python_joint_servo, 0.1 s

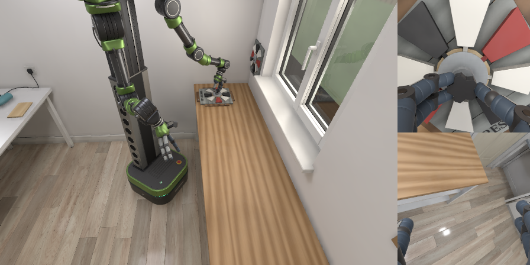R joints 28 5 117 28 -109 36, 548 -396 356, 66 -25 -71, 26 -80 53, 126, tips 0 -75 146, 12 74 147, -12 74 147. L joints 68 26 42 8 -106 11, 258 617 68, 1 1 -100, -19 -98 -1, 23, tips 0 21 145, 12 -19 146, -12 -20 146. Torso joints 796. Base. Camera 988 -907 1092, -38 63 -67, 85 53 1
right.servo_j([0.484, 0.079, 2.034, 0.493, -1.904, 0.631])
right.gripper.move(0.126)
right.move_thumb(0.000, -0.075, 0.146)
right.move_index(0.012, 0.074, 0.147)
right.move_middle(-0.012, 0.074, 0.147)
left.servo_j([1.185, 0.450, 0.734, 0.135, -1.857, 0.188])
left.gripper.move(0.023)
left.move_thumb(0.000, 0.021, 0.145)
left.move_index(0.012, -0.019, 0.146)
left.move_middle(-0.012, -0.020, 0.146)
torso.move(0.796)
base.move(0.000, 0.000, 0.000)

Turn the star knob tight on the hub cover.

right.servo_j([0.484, 0.078, 2.035, 0.494, -1.905, 0.632])
left.servo_j([1.087, 0.439, 0.750, -0.279, -1.831, -0.411])
left.gripper.move(0.008)
left.move_thumb(0.000, 0.013, 0.143)
left.move_index(0.012, -0.013, 0.145)
left.move_middle(-0.012, -0.017, 0.145)
